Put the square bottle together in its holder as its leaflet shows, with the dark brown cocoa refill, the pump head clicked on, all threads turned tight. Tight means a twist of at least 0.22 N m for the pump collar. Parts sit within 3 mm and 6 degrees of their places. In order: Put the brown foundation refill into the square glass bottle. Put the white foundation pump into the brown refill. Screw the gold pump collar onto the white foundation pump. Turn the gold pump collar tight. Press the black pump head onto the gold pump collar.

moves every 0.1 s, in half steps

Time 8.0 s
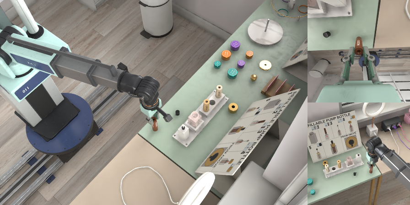C559 R470812414500600500433500426024e448758425

R504458500
R519426499
R543406501
R573404503
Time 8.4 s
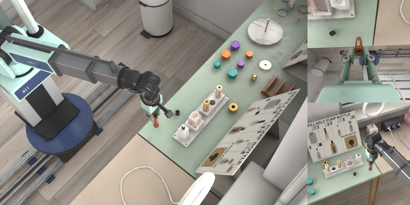C559 R473801414500600500433501426024e451749425

R602418505
R619434505
R628444506
R626448507
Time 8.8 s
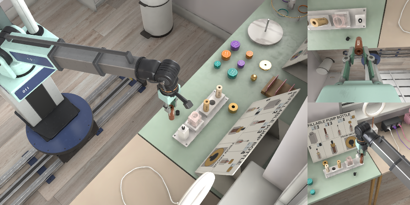C559 R492788415500600500433500426024e470737425

R624450508
R606468506
R576498504
R541518502
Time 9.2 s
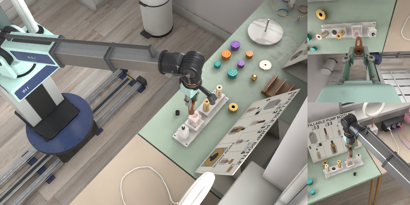C559 R511782416500600500433500426024e488731425

R518518502
hold
hold
hold
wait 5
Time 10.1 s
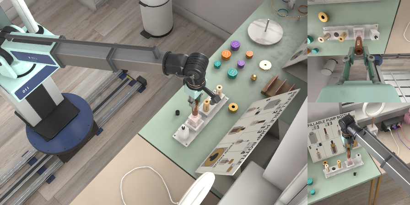C559 R513785416500600500433500426024e490733425

R498510501
R497520499
R497532499
R499540498
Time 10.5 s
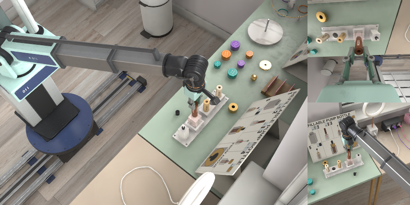C559 R513788416500600500433500426024e490736425

R500554500
R501570502
R501580502
R500578500
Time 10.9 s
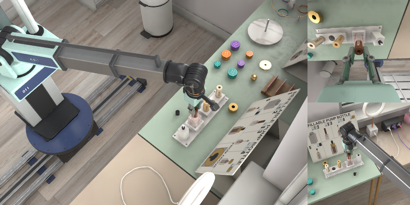C559 R513800416500600500433500426024e490745425

R500562500
R500542500
R500522500
hold
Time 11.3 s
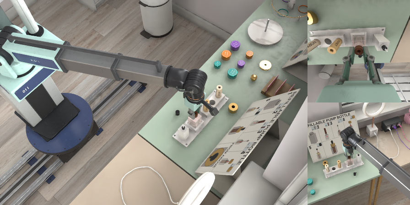C559 R513808416500600500433500426024e490753425

hold
hold
R500500500500500500510
R500500500500500500508
hold
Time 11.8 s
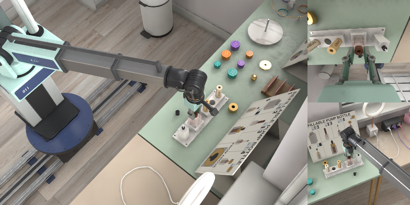C559 R513808416500600501433501426033e490754425

hold
R497488499
R493466494
R478454476
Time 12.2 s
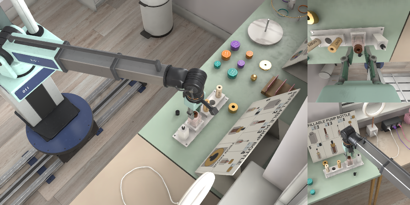C559 R512804416500600500433501426032e489752425

R456460450
R442482434
R441500432
R453518449
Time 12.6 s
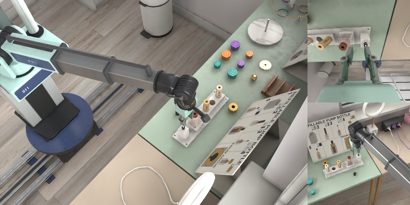C559 R503801405500600501433501426032e482748416

R471534468498500501500
R486542486
R496544495
R499536498
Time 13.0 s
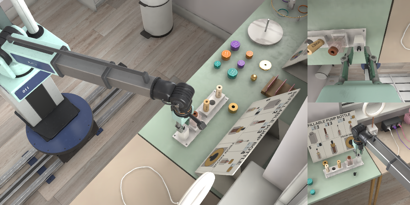C559 R501808402500600500433500426032e478753413

hold
hold
hold
R500500500500500500478
hold
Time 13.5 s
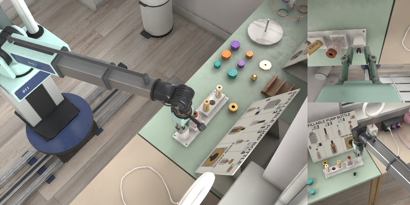C559 R501810402500600500433500426032e478756413

hold
hold
hold
R500500500500500500497
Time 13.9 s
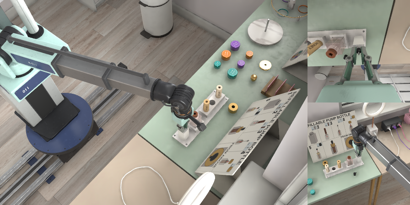C559 R501810402500600500433500426012e478756413

R500496500
R500478500500500500497
R500452500500500500497
R500418500500500500497
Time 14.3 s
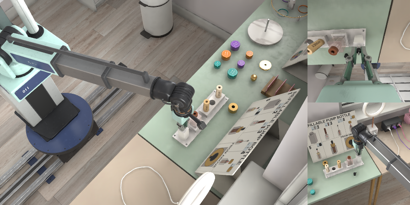C559 R501805402500600500433500426012e478753413

R501394502500500500497
R511386513500500500497
R526394529500500500497
R547430551500498500497
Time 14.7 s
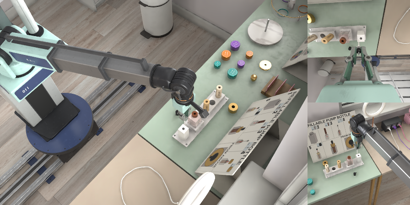C559 R502788404500600500433500426012e480736415

R561470567500498500505
R558498564
R547506551
R525504527
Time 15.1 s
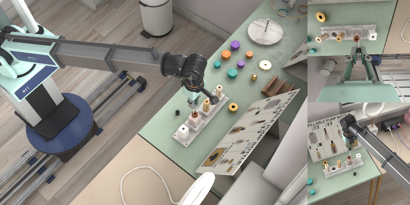C559 R512785415500600500433500425012e489733424

R511502513
hold
hold
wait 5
R500510500
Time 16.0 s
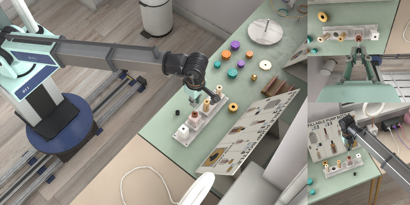C559 R513785416500600500434500425012e490733425

R500522500
R500538500
R500548500
R500558500
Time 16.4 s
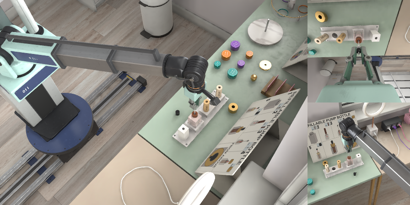C559 R513790416500600500434500425012e490738425

R500564500
R500560500
R500548500
R500538500
